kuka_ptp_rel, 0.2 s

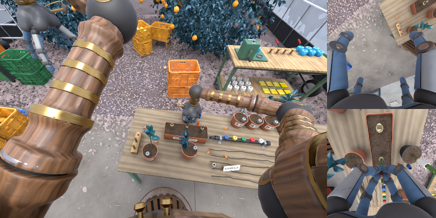R joints 57 70 -108 108 65 -81 118, 603 -264 265, -1 -1 -100, 46 -89 1, 5, tips 0 -13 178, 12 0 178, 0 12 178, -12 0 178. L joints -31 109 81 85 -109 -100 33, 720 377 756, 0 0 -100, 0 -100 0, 195, tips 0 110 179, 110 0 179, 0 -110 179, -110 0 179. Torso joints 675. Base. Camera 114 -12 1062, 61 -8 -79, -13 -99 0

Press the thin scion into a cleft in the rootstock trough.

R: PTP_REL {A1 -0.08, A2 -0.79, A3 -0.56, A4 -0.93, A5 -0.77, A6 0.57, A7 -0.41}
R: GRIP(0.0)
L: PTP_REL {A1 0.04, A2 -0.03, A3 0.03, A4 -0.17, A5 0.02, A6 -0.03, A7 0.14}
